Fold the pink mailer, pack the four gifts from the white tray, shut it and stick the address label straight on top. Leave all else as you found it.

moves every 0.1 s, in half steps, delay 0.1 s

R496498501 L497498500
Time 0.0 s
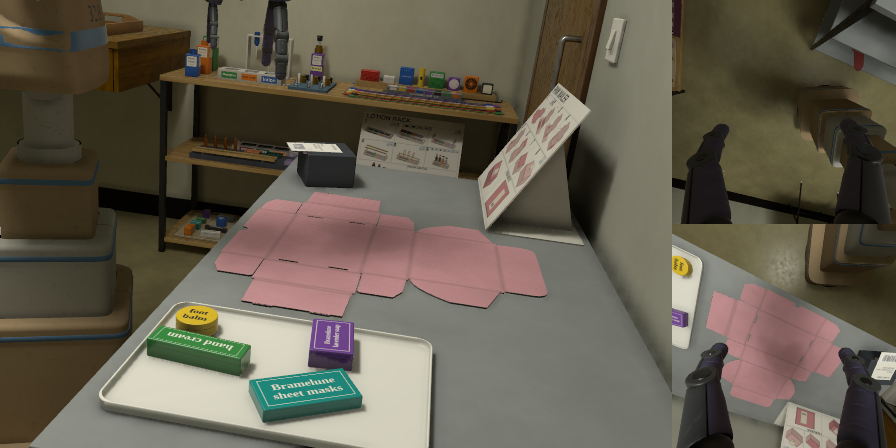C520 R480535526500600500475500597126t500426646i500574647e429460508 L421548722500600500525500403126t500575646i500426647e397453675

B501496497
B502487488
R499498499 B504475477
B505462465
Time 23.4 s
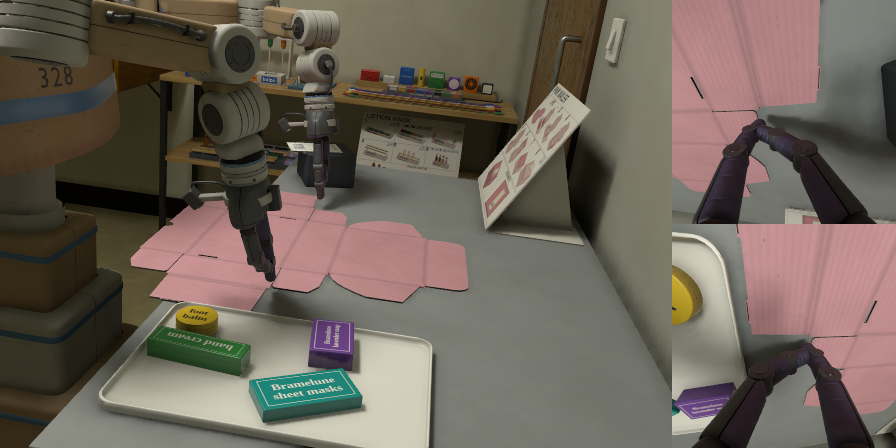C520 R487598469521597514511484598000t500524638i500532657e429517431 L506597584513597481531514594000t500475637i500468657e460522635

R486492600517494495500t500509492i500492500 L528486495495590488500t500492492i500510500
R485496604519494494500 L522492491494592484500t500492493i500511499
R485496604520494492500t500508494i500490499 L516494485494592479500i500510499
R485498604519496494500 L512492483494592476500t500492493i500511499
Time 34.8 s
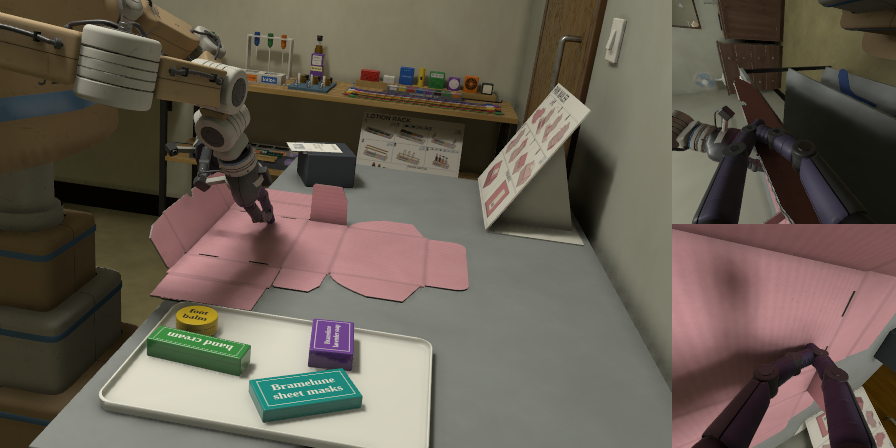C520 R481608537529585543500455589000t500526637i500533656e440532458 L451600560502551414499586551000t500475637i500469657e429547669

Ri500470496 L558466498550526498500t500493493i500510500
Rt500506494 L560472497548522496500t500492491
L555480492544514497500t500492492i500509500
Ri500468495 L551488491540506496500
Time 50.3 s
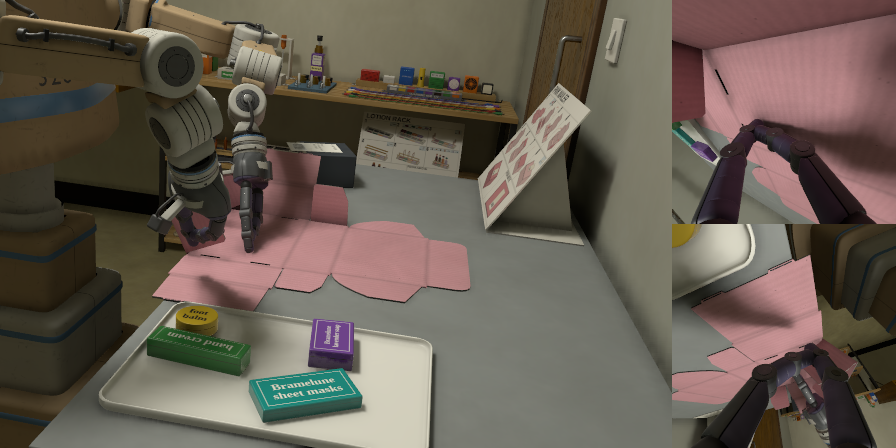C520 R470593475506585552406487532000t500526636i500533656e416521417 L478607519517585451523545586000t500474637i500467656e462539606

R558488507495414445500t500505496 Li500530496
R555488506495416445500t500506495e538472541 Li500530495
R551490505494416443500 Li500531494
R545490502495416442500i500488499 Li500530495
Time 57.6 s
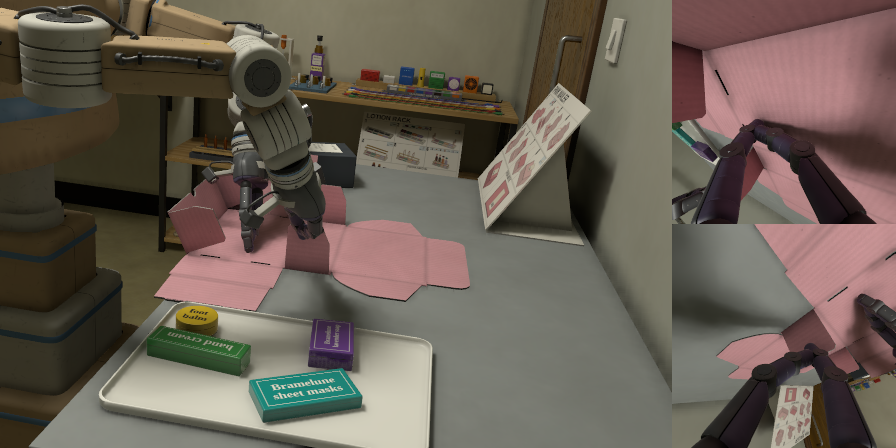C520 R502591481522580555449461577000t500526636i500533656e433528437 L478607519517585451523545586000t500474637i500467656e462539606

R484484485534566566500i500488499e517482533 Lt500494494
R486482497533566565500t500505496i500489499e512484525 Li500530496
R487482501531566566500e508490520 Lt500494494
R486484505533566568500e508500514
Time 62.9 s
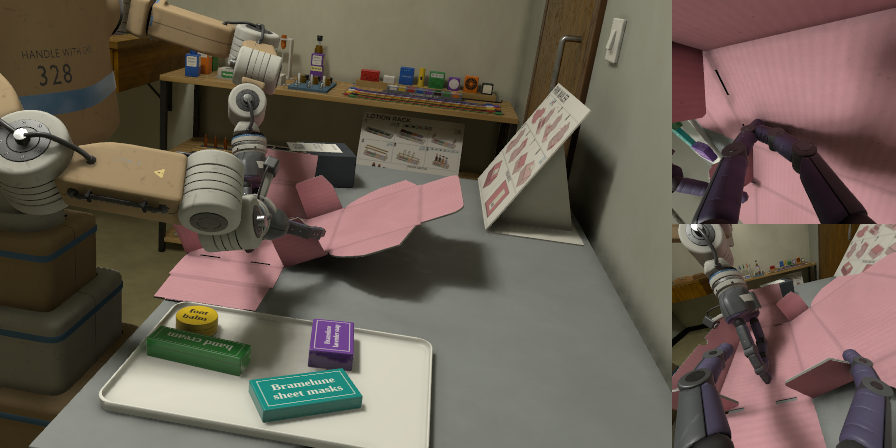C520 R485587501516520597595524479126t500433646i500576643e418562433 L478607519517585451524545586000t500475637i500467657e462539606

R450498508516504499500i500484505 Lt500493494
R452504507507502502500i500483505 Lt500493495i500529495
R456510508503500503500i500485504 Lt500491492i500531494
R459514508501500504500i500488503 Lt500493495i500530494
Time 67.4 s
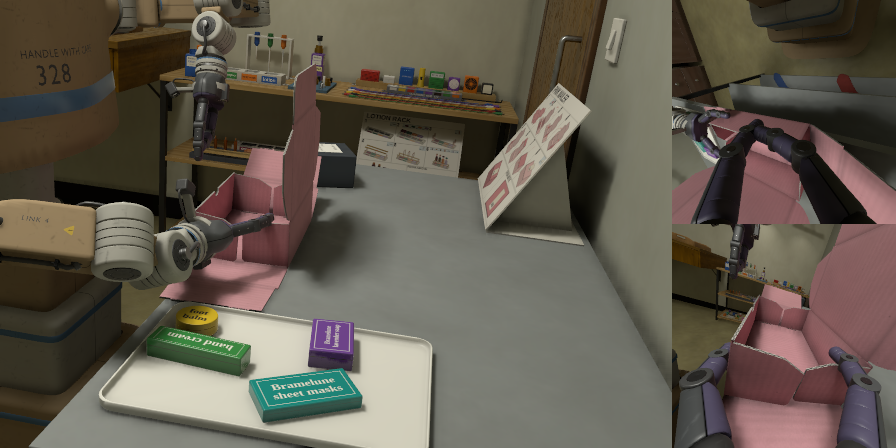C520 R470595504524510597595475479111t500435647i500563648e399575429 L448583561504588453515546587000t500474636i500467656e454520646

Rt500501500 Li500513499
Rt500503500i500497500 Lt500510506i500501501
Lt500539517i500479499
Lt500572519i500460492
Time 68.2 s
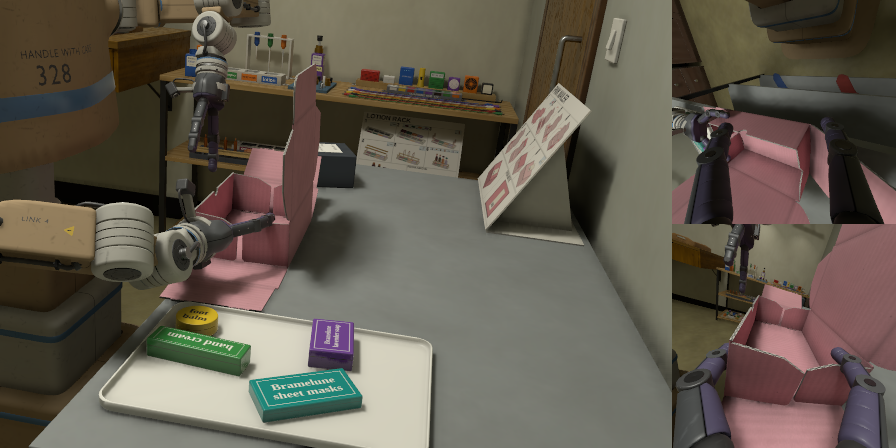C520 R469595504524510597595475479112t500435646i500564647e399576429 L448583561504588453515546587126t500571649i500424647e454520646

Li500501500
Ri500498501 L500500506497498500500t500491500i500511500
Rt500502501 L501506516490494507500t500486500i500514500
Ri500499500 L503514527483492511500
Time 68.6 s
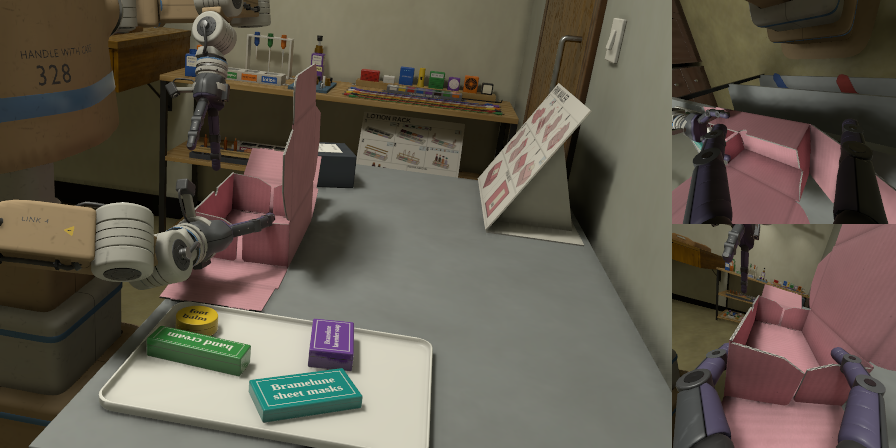C520 R469595504524510597595475479113t500435646i500565647e399576429 L449583562504587452514548587126t500572647i500429648e452521650

Ri500499500 L503516533480490513500t500492499i500509499
Rt500501500 L501516534478488515500t500494500i500510500
L502516531478488515500t500494500i500511500
Ri500499500 L503516533480488513500t500494500i500511500
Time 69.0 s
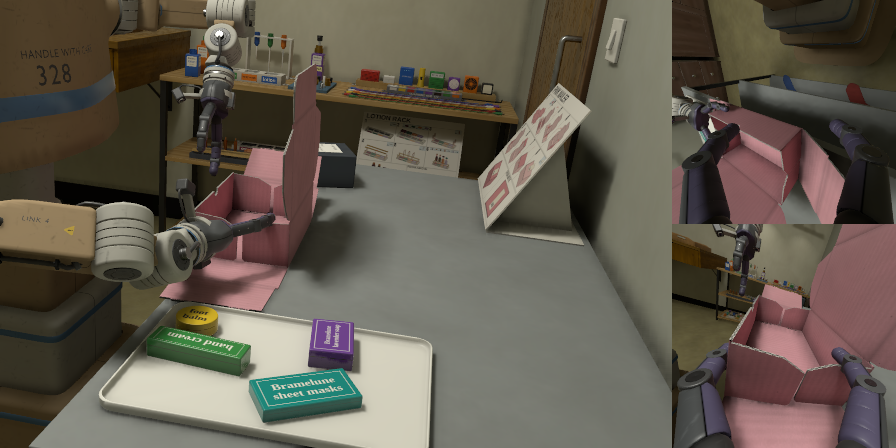C520 R469595504524510597595475479114t500435646i500565647e399575429 L449587568499580440502560580101t500560646i500442647e439529665

L504516531480488513500t500493500i500512500
L503516533480488513500t500493500i500512500
L502516531480488513500t500493500i500512500
L500516530478488512500t500493500i500510500
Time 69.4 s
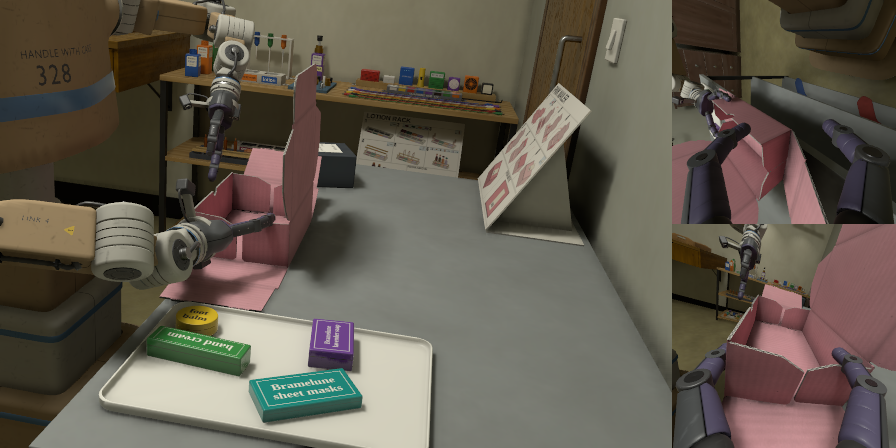C520 R469595504524510597595475479114t500434646i500565646e399575429 L450590574498570429489571570079t500552646i500456647e426532674

L503516530477488513500t500492500i500505500
L503516530480490513500t500492500i500504500
L502516531480490513500t500492500
L502516531480488513500t500501500i500504500
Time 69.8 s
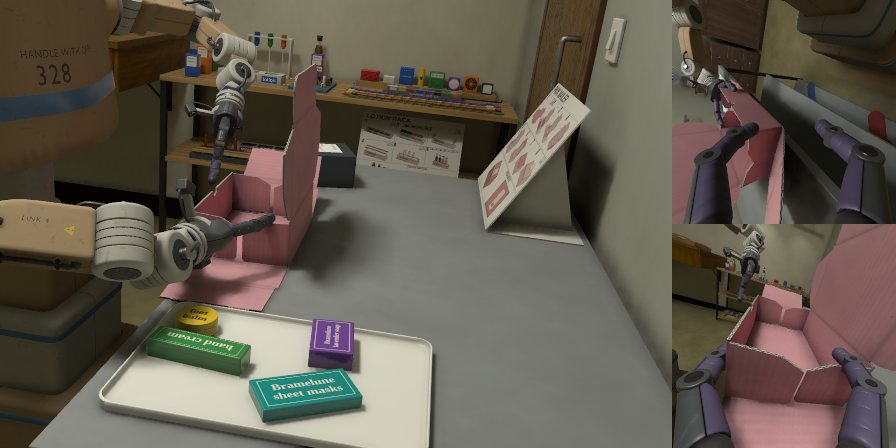C520 R469595504524510597595475479115t500434646i500565646e399575429 L451594580497558419477579557062t500542646i500463647e418532678

L502518531480488513500t500492499i500517497
L502516531480488513500t500499500i500502500
L502516528480488513500t500495500i500496500
L502516528480488513500
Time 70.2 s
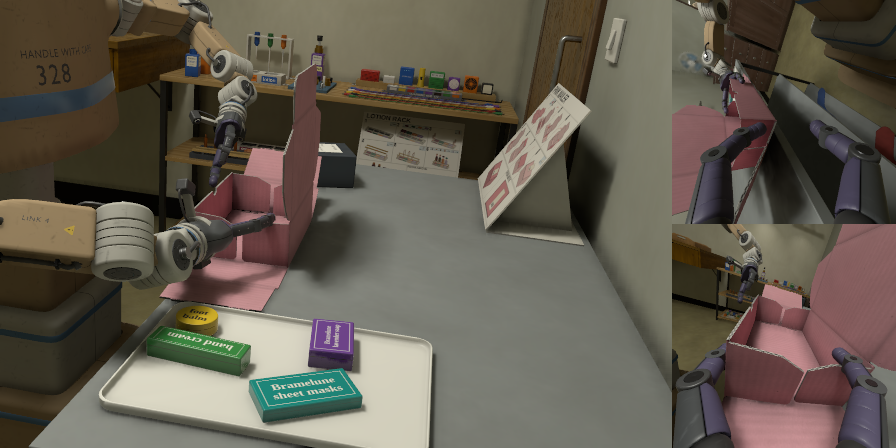C520 R469595504524510597595475479115t500434646i500565646e399575429 L452597587500545411465583543049t500538646i500472646e413533680

L502516528480488513500
L502516531480488513500i500498500
L502516528480488513500
L500514524483490511500
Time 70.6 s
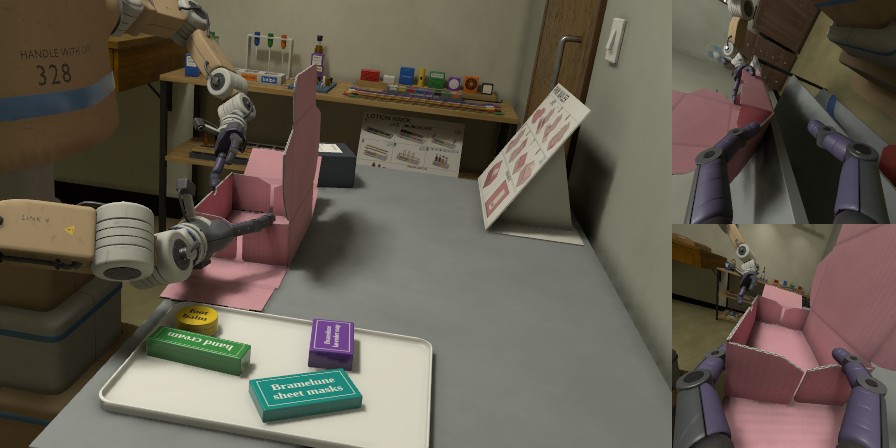C520 R469595504524510597595475479115t500434646i500565646e399575429 L452601593503532405454584527055t500536646i500465646e412535680

L498508515488494505500
hold
hold
hold
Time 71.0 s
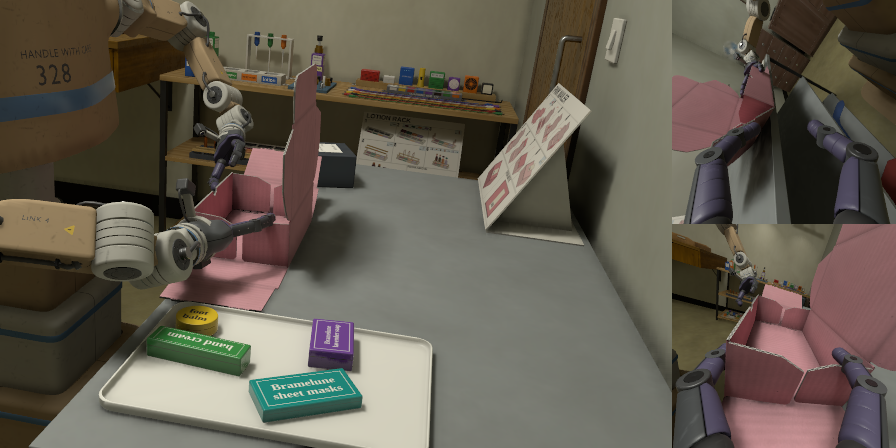C520 R469595504524510597595475479115t500434646i500565646e399575429 L453602596506526404450584519055t500536646i500465646e412537679

hold
L544498495501498501500
L585492489504498499500
L582470476508504482500
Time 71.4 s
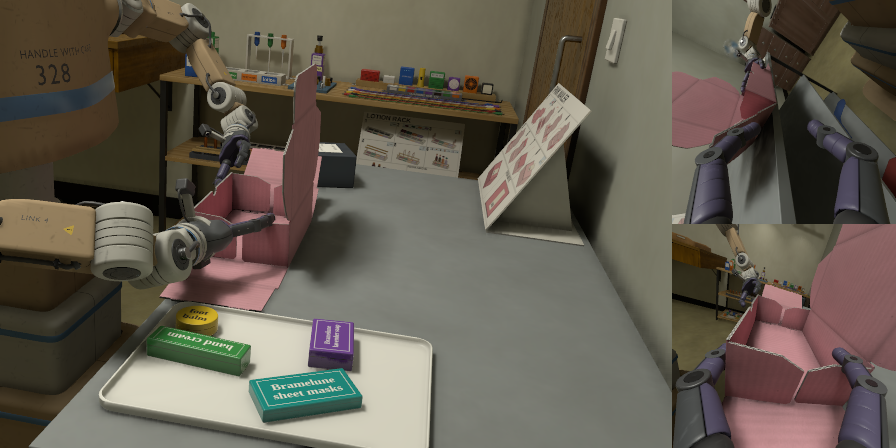C520 R469595504524510597595475479115t500434646i500566646e399575429 L461602595506527404449584520055t500536646i500465646e416539678

L554446464513510464500
L541438454515516451500e524478494
L546444452512524445500e542484483
L556456446508532441500
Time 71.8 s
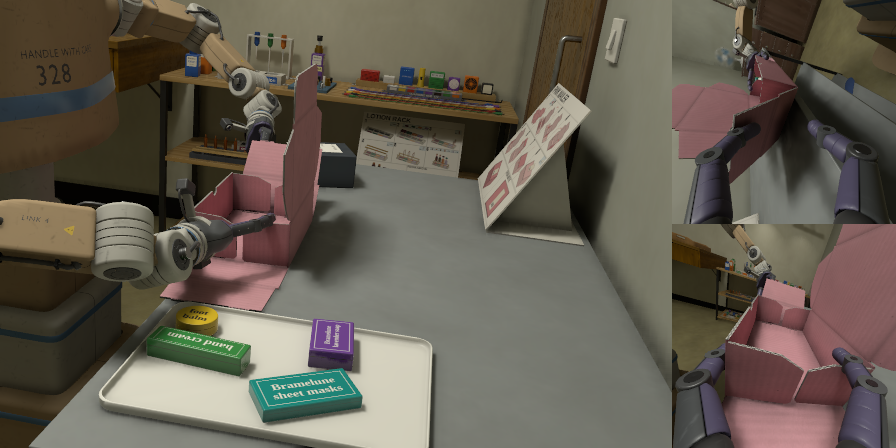C520 R469595504524510597595475479115t500434646i500566646e399576429 L472592587505533406480593531055t500536646i500465646e422536676

L562460437504538439500
L546468435497532459500
L526476440494522479500
L509486459
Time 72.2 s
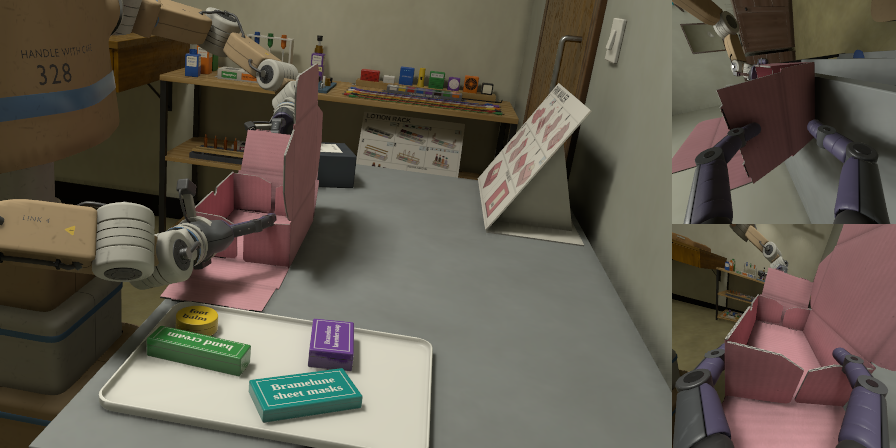C520 R470595504524510597595475479116t500434646i500566646e399575429 L481586575494532405516594530054t500536646i500466646e436538666

L501492480499504499500i500499501
Li500498501
hold
L497500494i500497501
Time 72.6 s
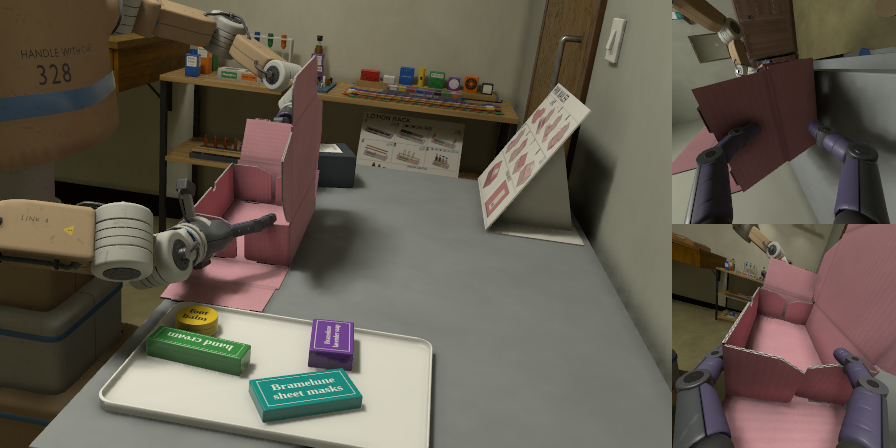C520 R470595504524510597595475479116t500434646i500567646e398575429 L482585573492531405517594529053t500536646i500466646e438538665

L495498480
L493494463i500497501
L492492453500498500500i500497501
L493494452
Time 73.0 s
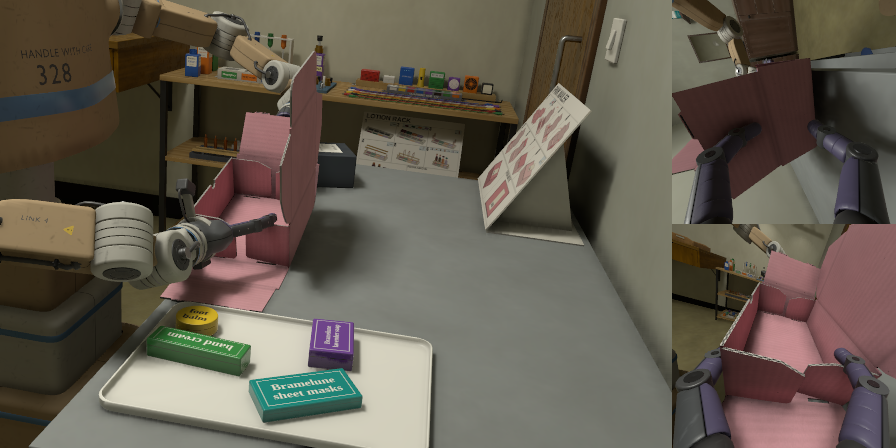C520 R470595504524510597595475479118t500434646i500568645e398575429 L481584567492531405518594529054t500536646i500465647e439539663

L493498463503498500500
L494500473506498500500i500496501
L494500479508498500500
L495500480510498499500
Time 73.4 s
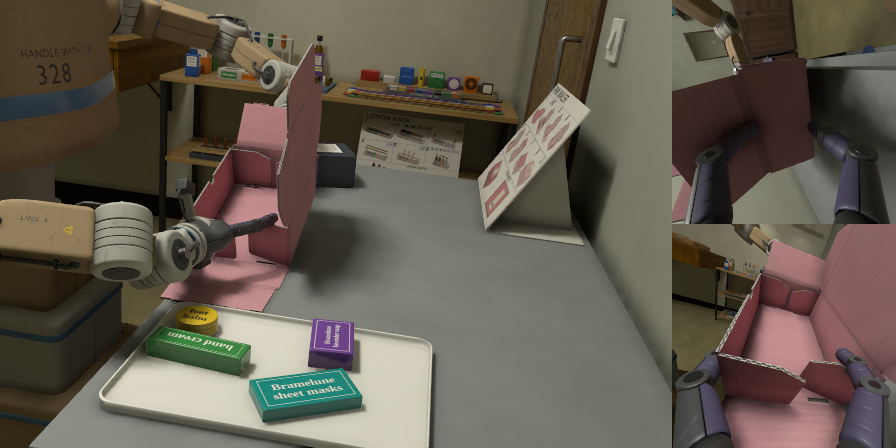C520 R470595504524510596594475479119t500434646i500569645e398575429 L481584562494533406518593532055t500536646i500465647e441539662

L495502480513498499500
L494506479517498501500
L494506476518496499500
L494506476521496499500i500498501
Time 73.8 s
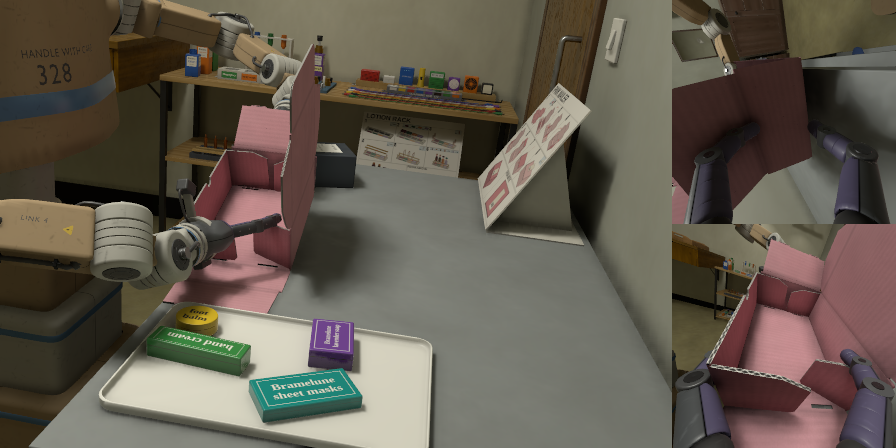C520 R470595503525510596594475478125t500434646i500575643e398575429 L481585559495542409518590540055t500536646i500464646e443537660

L493508471533496497500e531466474
L493514466545494496500e541460459
L491516464553492495500e550454443
L493516466557492494500
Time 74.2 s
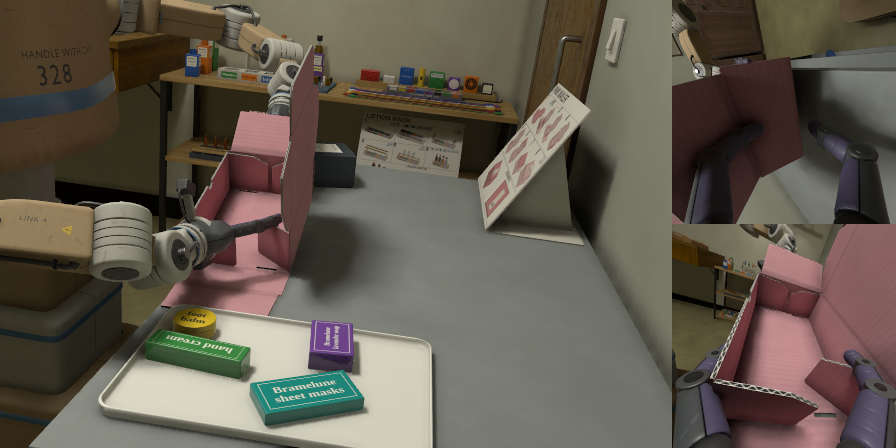C520 R470595503525510596594474478126t500435646i500577642e398575428 L480587555500563422518577561050t500536646i500469645e449530655

R494510508501498507500 L493516469563492494500i500491503
L494518467565492494500i500488503
L496518469564490493500i500484503
L497514479561490492500i500487501
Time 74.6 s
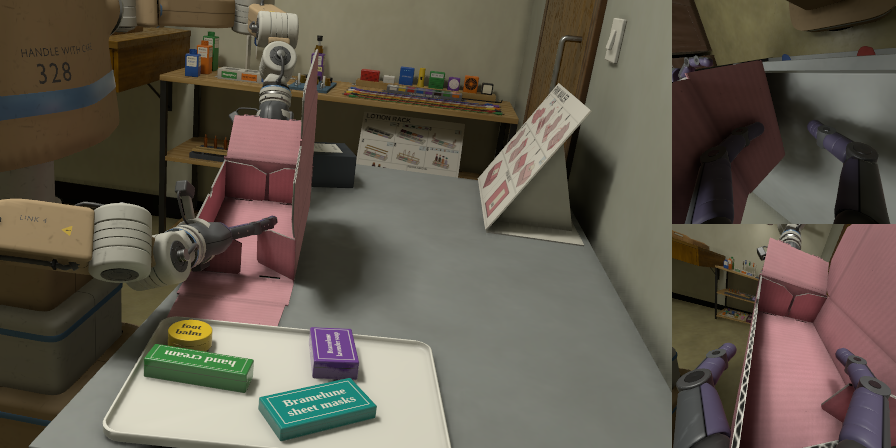C520 R470596503524511596595476479114t500436646i500567646e398575429 L481592552507588453517545588052t500536646i500467648e459519635

Ri500498501 L493506487540494496500
Rt500498500i500500501 L493502490520496498500i500488500
Rt500497500i500502500 Li500487499
hold
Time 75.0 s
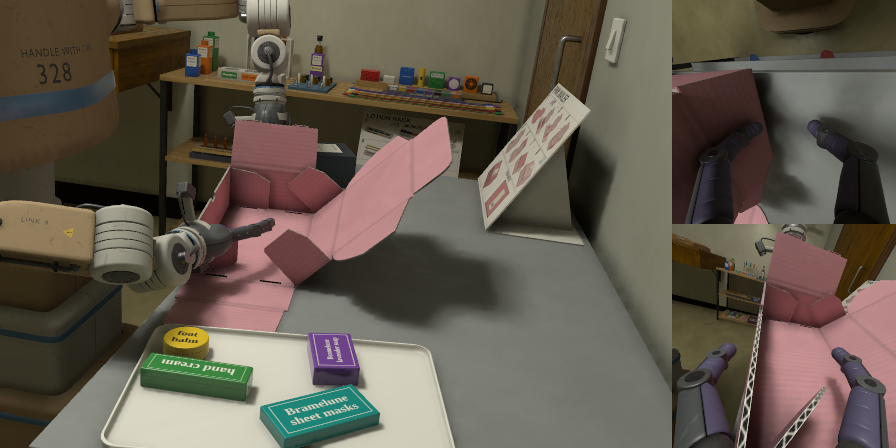C520 R469596503524511597595478479115t500434646i500566647e398575429 L480593551510595469515529594052t500536646i500467648e462515624

hold
Li500486499
Li500485499
hold
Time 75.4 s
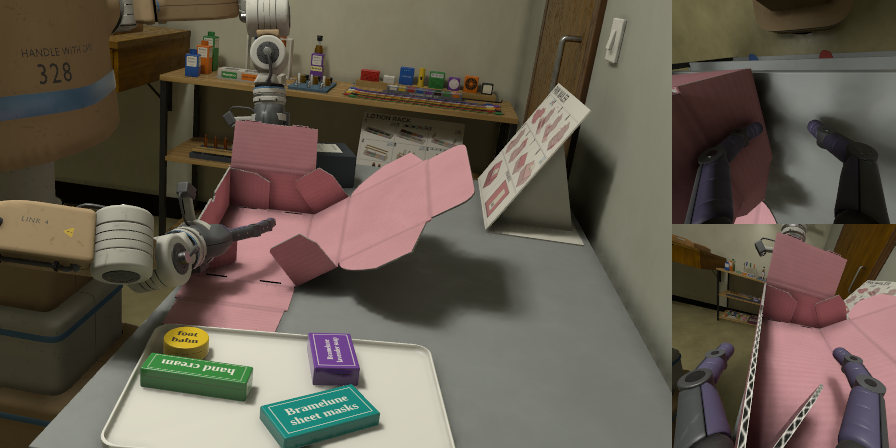C520 R469596503524511597595478479117t500433646i500566647e398575429 L480593551510595470515529595052t500536646i500467647e462515623

Li500484499
hold
hold
Li500484500
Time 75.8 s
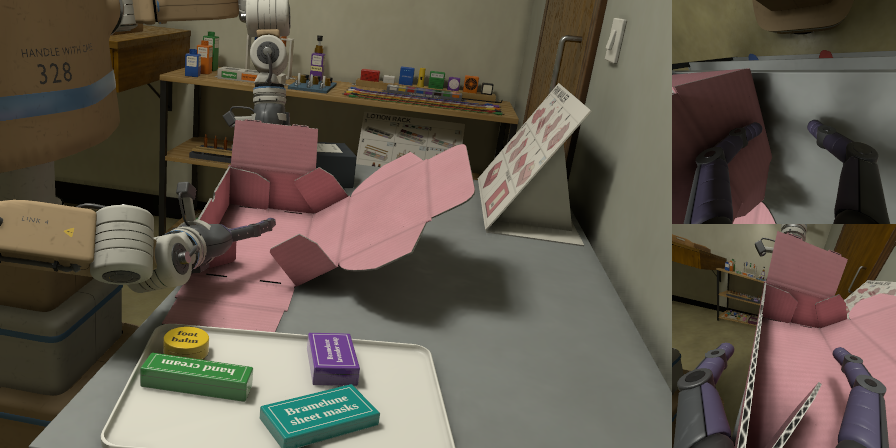C520 R469596503524511597595478479117t500433646i500566647e398575429 L481593551510595470515529595053t500536646i500466646e462515623

R500498508 Li500484500
R496498522 L493498507500502500500
R490498539501504499500 L491498525500504500500i500483500e495496524
R485498552501506499500 L489498538500506500500e492494535
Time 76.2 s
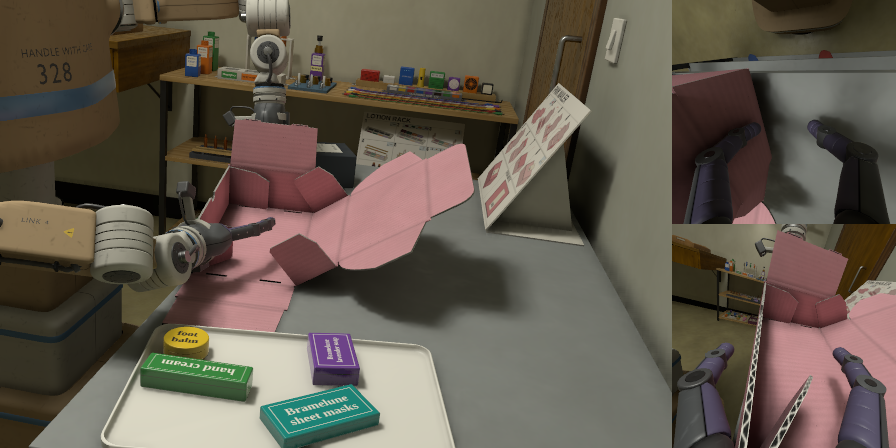C520 R469596506524511596595478478117t500433646i500566647e397577430 L480593554510595470516529594055t500536646i500464647e461514626

R482498555500506500500 L487498542500506500500
R485498555500506500500 L487498542500506500500i500487499
R485498552501506499500 L489500541500504500500
R485498552500506497500 L489500541500504500500i500489499
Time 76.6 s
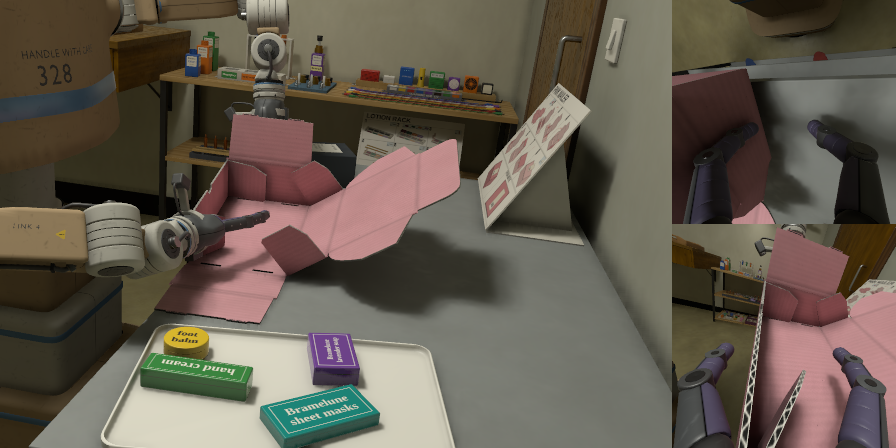C520 R465596515528511595594478475117t500433646i500566647e393582433 L479593563509595469520529594058t500536646i500462647e459514635

R485498552499506499500 L489500541501506501500
R489496538 L493500534i500491500
R495496521501504499500 L496502525i500491500
R497498508501502499500 L498502521i500493500
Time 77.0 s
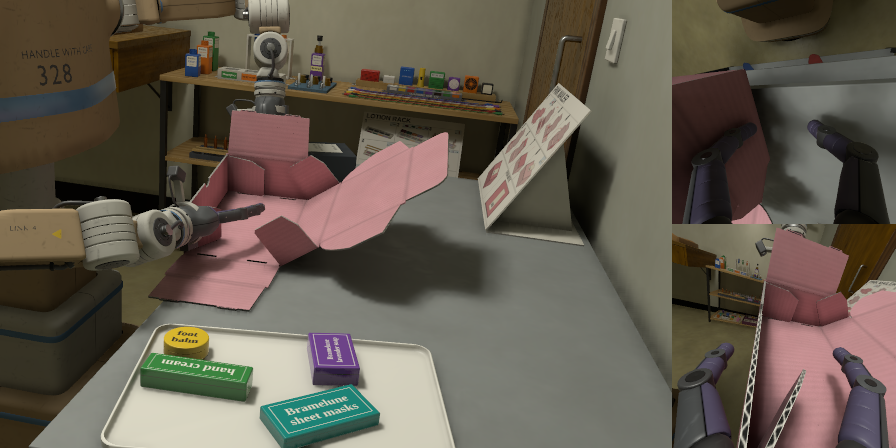C520 R463596522530511595594478473117t500433646i500566647e390585437 L478593570508595469523529593061t500536646i500458647e456515642

R496498504 L499500525i500496500
R489498502 L502490528i500500499
R483498502 L503480533i500503500
R480496502 L503466538i500505500
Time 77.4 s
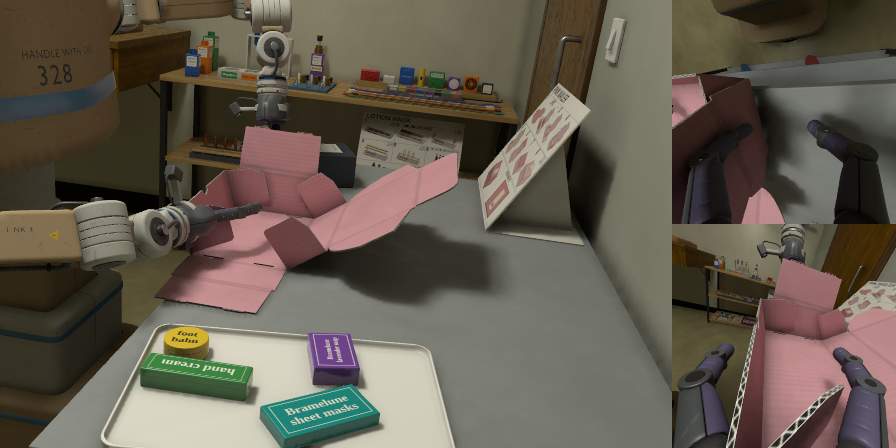C520 R462596522531511595593477472117t500433646i500566647e388586437 L479592576507595469522529593063t500536646i500456646e454514646

R479496501 L504452545i500505500
R480496499 L505440550i500505500
R485496498 L505432550i500505500e471466530
R492496500 L505426544e472458520
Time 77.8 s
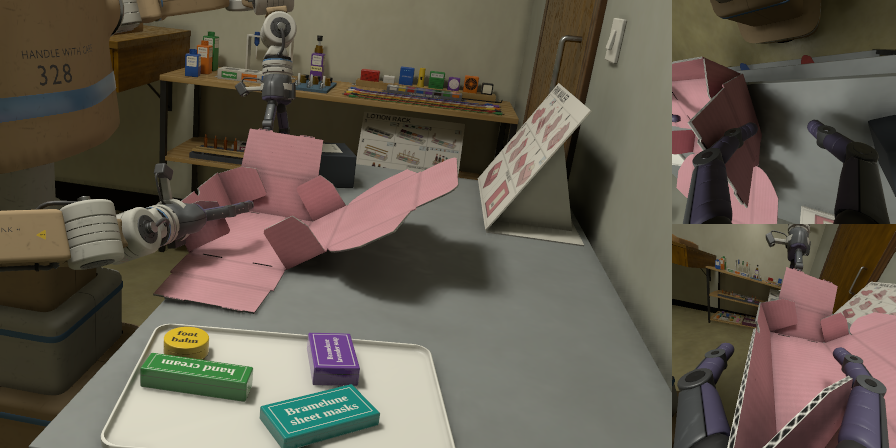C520 R458596522531511595593477472117t500433646i500567646e385586436 L480581586508595469522529593057t500536646i500462647e448509654

L504420534e473450514
L500420508e480438494
L494426479e491440478
L494448473
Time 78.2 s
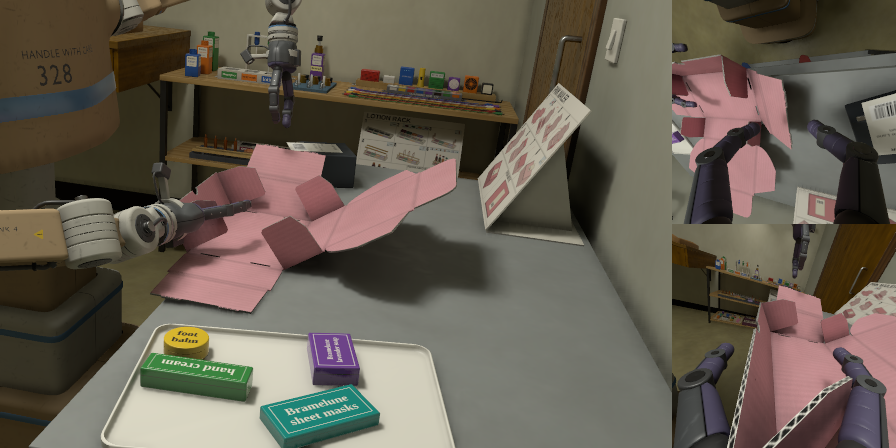C520 R458596523531510595593477472117t500433646i500567646e385586436 L480565588508595469522529593055t500536646i500464647e443498654

hold
L497494497
hold
hold
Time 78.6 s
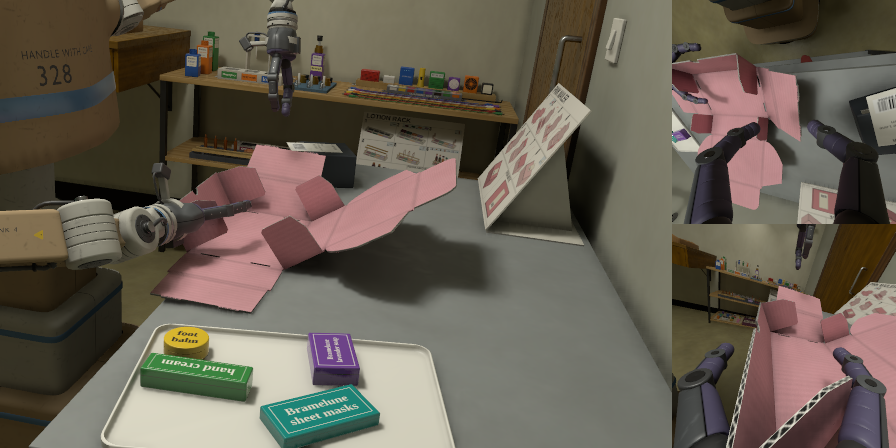C520 R458596522531510595593477472117t500433646i500567646e385586436 L480562587507595469522528593055t500536646i500464647e443496652

hold
R499498499
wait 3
Lt500495502i500503502
Lt500471503i500508505
Lt500449498i500518508
Lt500436485i500523507
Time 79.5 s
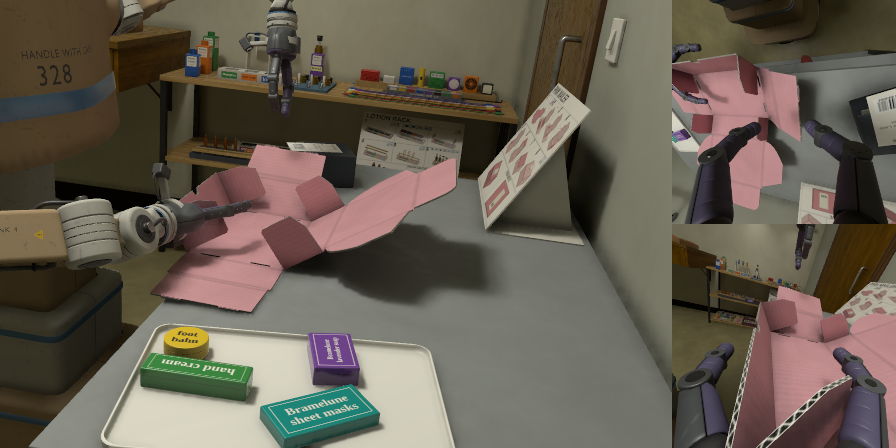C520 R458596522531510595593477472117t500433646i500567646e385586436 L480562587507595469522529593036t500520650i500467650e443496652

Lt500450481
Lt500472485i500512500
Li500515499
Lt500483487i500516499
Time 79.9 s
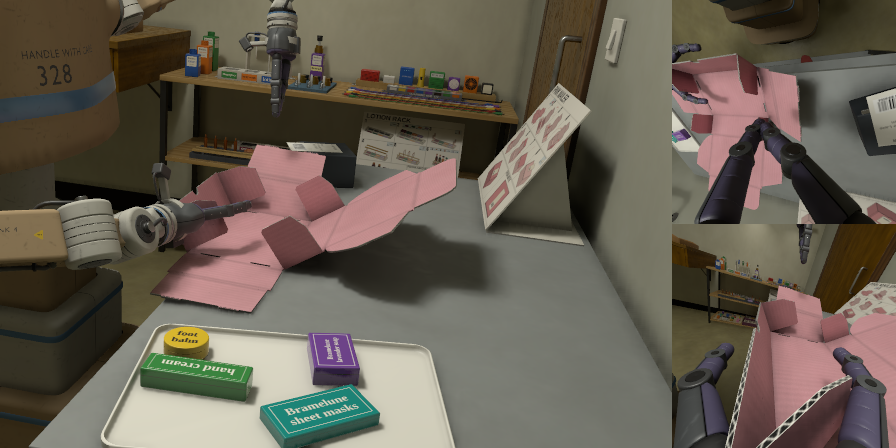C520 R458596522531510595593477472117t500433646i500567646e385586436 L480562587507595469522529593000t500478644i500469658e443496652

L497498497t500486489
L497508465494500497500t500487489i500516499
L496522422490498495500t500485487i500515499
L491532396486498494500t500484486
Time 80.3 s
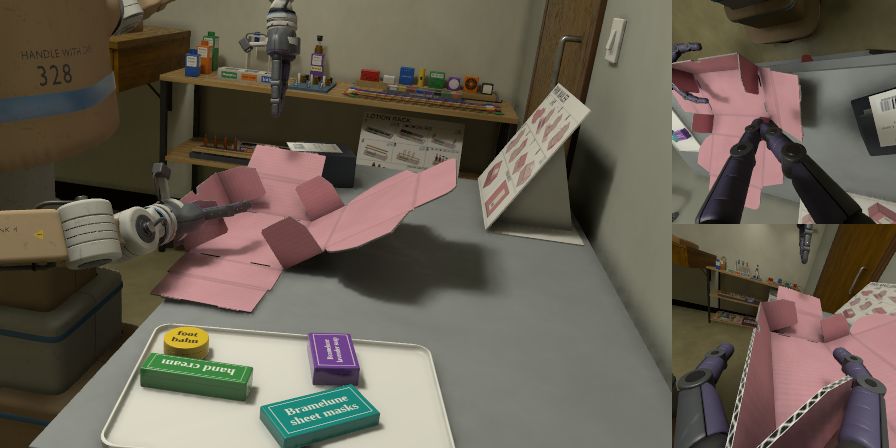C520 R458596522531511595593477472117t500433646i500567646e385586436 L480564582508594467522530593000t500478644i500468658e446497649

L490534389483498494500t500485486i500513499
L491542396485500495500t500484485i500514499e540526446
L492556403487500495500t500485485i500514500e541530441
L494572411490500495500t500484484
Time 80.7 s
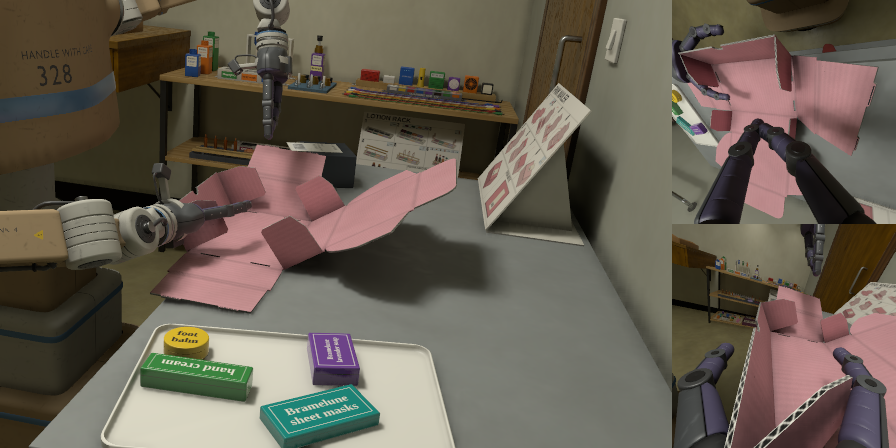C520 R458596522531510595593477472117t500433646i500567646e385586436 L479572560512590459523538590000t500477641i500467658e454502638

L493580422492500494500t500488487i500514500
R497480497 L494584432t500487487i500514500
R496458490 L495586442495500494500t500485484i500512500
R496434481 L499584455t500488488i500510500
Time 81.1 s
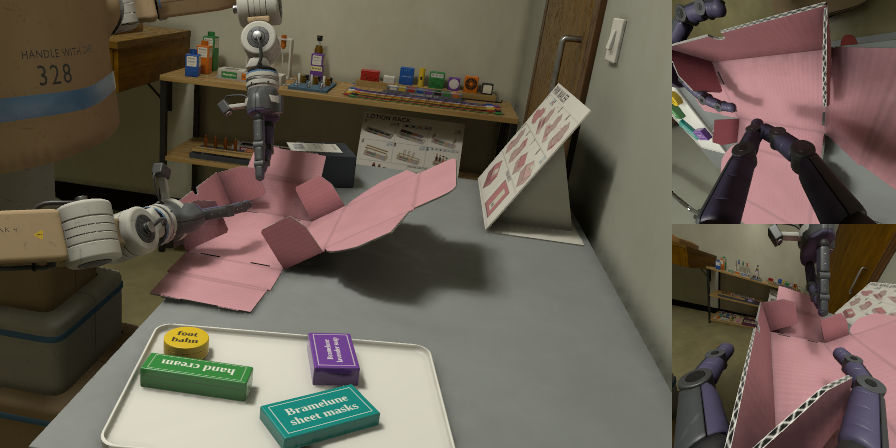C520 R458594522531510595593478472117t500433646i500567646e385585435 L478589544514588455524541588000t500478641i500467658e461513626

R497422479 L501582469497500494500t500486487e513556461
R517428468501498516500 L502558473t500488488
R541446456503498533500 L501528472t500489490i500509500
R559456446504496543500 L500508462
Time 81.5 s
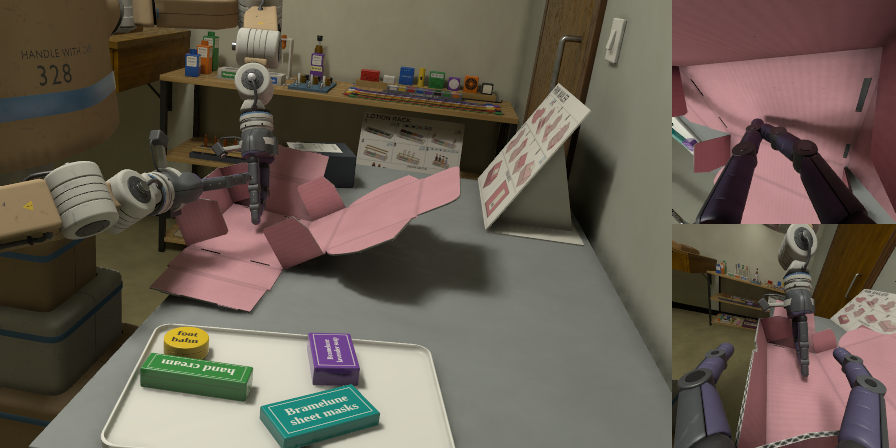C520 R460580516530513595595484472117t500433646i500567646e390580429 L479603537516587454525542587000t500479641i500467658e463521619

R563460444504496545500 L498500448t500489490i500508500
R562460446502496547500 L497498432
R560462447501498545500 L496500425t500489490
R560484461502498531500 L498508442i500507499
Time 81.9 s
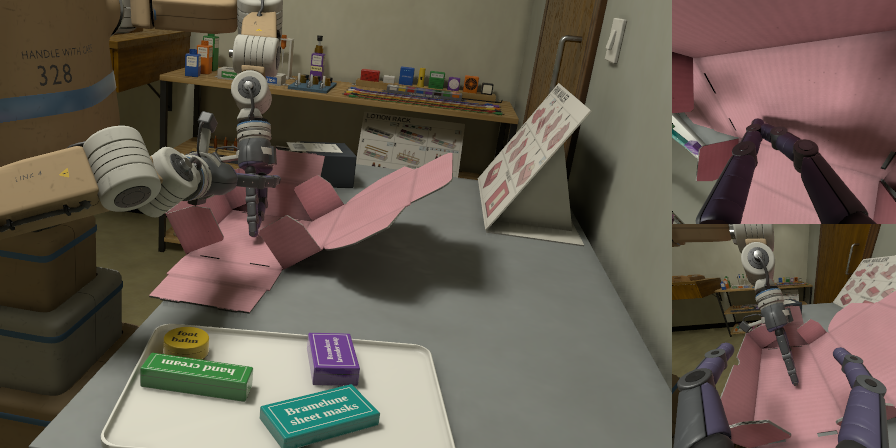C520 R473573504522518596595516475117t500433646i500567646e406568427 L479604525516587454525542587000t500479641i500467658e464523606

R556514481e556448505 L500518470t500488489i500507499
R538522494499500501500e535466503 L502524487t500489490i500508499
R516510499 L503524494t500487489i500509498
L500518497t500485487
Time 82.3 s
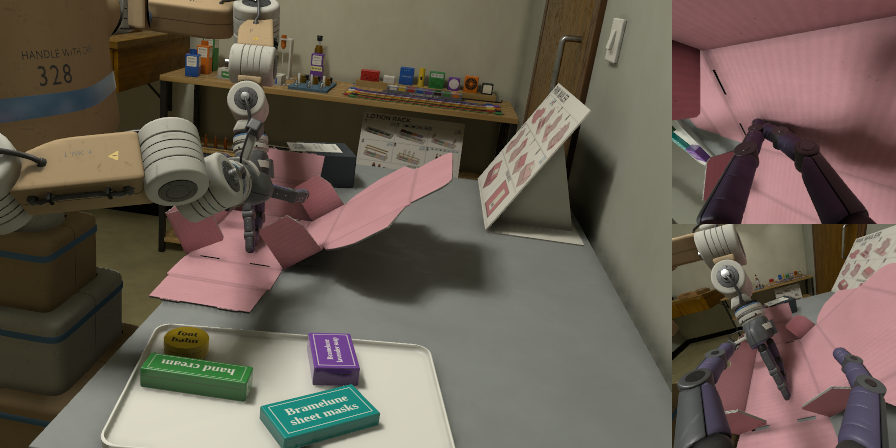C520 R482574500519520596594526476117t500433646i500567646e414561427 L479607518516587453525542587000t500481641i500467658e463526602

Lt500489492i500512497
Lt500491493i500520496
L499514501t500495496i500524496
Lt500494494i500526496
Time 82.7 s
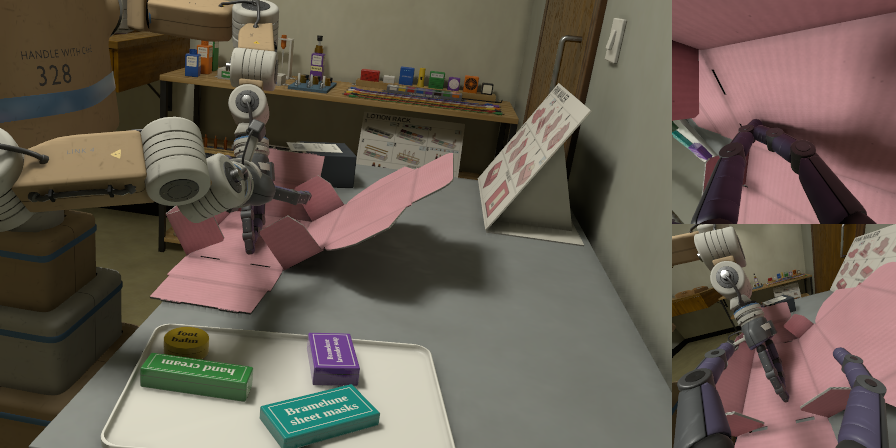C520 R483575500520520596594525476117t500433646i500567646e414561427 L479608517516586451525544586000t500473637i500465656e463527602

Lt500495495i500528496
Lt500494494i500530495
R498496504 Li500532495
Li500535494
Li500537493
Li500537493
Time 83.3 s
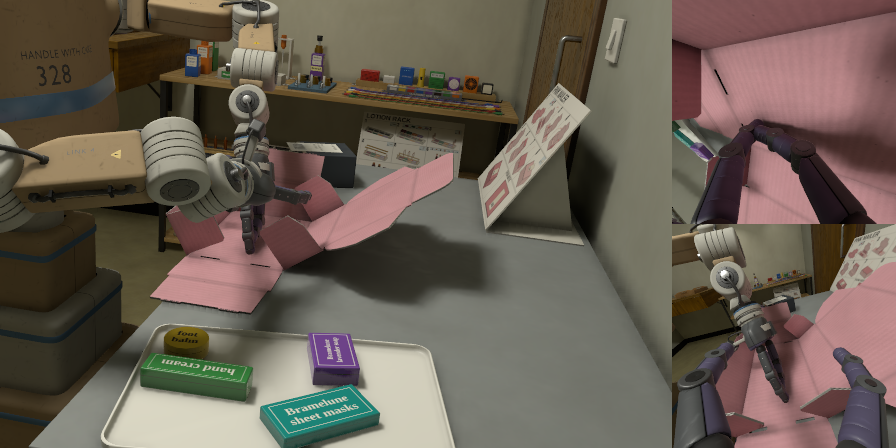C520 R483575500520520596594525476117t500433646i500567646e414561427 L479607517516585450525545586000t500475637i500468656e463527602

Lt500493493i500535494
R504504499 Lt500493492i500534494
R520524495497500503500 Li500533495
R533540494494498503500 Lt500493493i500532495
R540550493494498503500 Lt500492493
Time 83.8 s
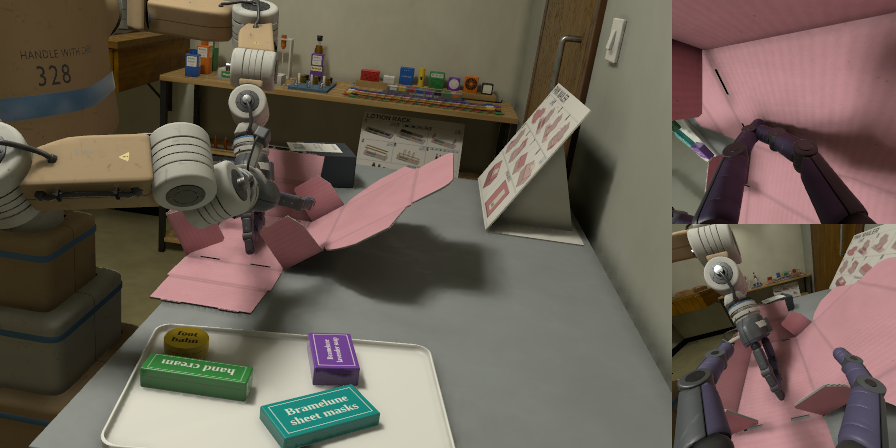C520 R486579499519521596594526476117t500433646i500567646e418558430 L479607517516585450525545586000t500476637i500468657e463527603

R528546495493498501500 Lt500491492i500530495
R499538499 Li500530495
R474522505500502500500 Lt500493494
R469506504507504499500 L498516504i500529495
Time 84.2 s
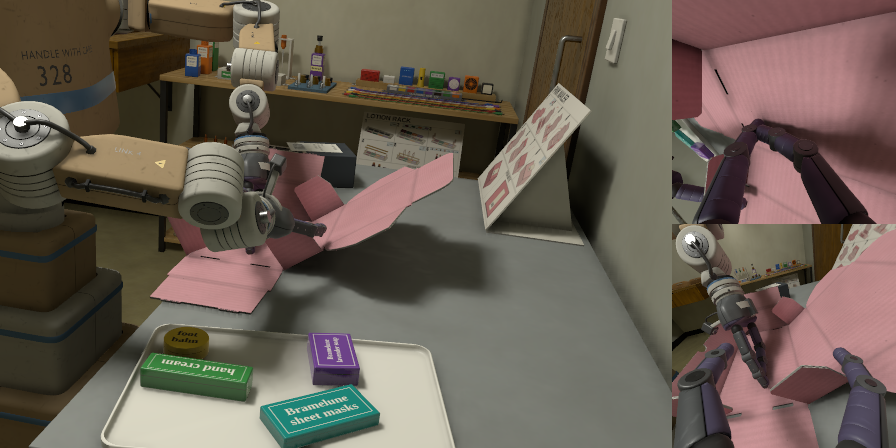C520 R488588499518524595594526476117t500433646i500567646e421557433 L479607517516585450526545586000t500476637i500468657e463527603

R472494505513504496500 Lt500492494
R467492506517504495500 Lt500491492i500528495
R461494508519504494500 Lt500491493
R457496507513504496500 Lt500493494
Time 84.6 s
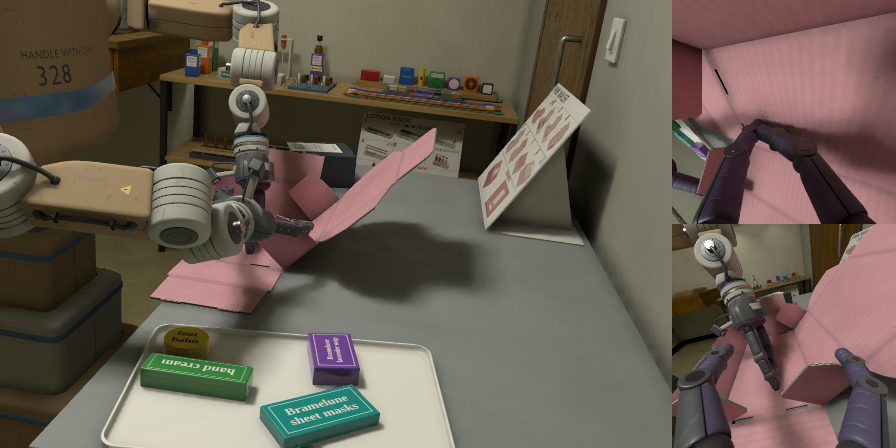C520 R482586500522513597594524476120t500433646i500569646e412566430 L479607517516585450525545586000t500475637i500468657e463527603

R456500508i500497501 Li500529494
R457506510501500501500 Lt500491493
R459512508501500501500i500496502 Li500530494
R460518510501500501500 Lt500494495i500529495
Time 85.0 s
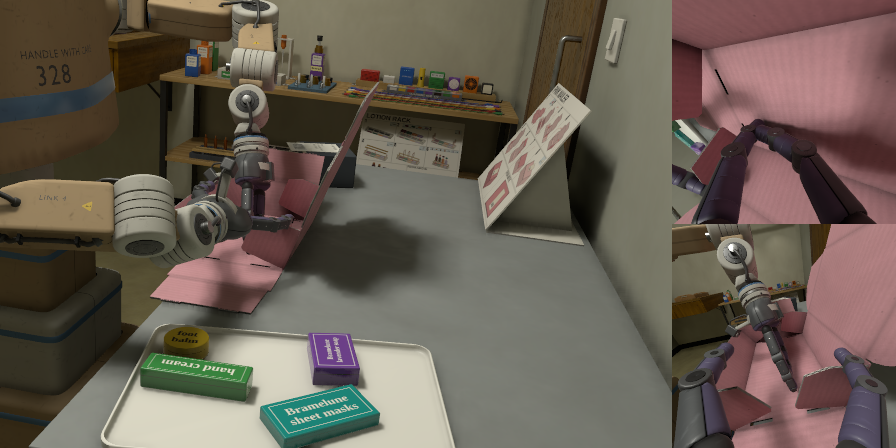C520 R474586501523510597595521475117t500433646i500567647e403572428 L479607517516585451525545586000t500474637i500467656e463527602

R466520507 Lt500493493
R480514505i500501500 Lt500495494i500529496
R491510502 Lt500494494
Ri500504499
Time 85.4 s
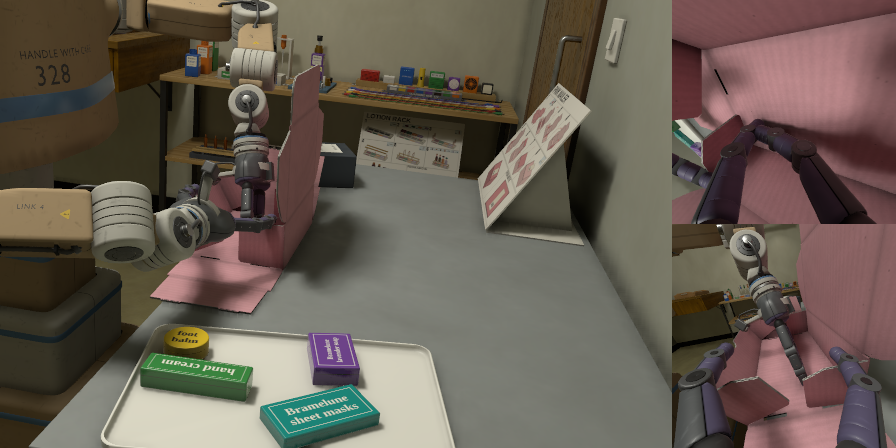C520 R470587502524510597595519475114t500433646i500563648e399574427 L479607517516585451525545586000t500475637i500467657e463527602

Ri500504499 Li500530495
Ri500505498 L497504508i500529496
Ri500505498 L495476518t500492493i500530495e500468500
Ri500506498 L491444525507500502500
Ri500508497 L481416526503500506500i500513499
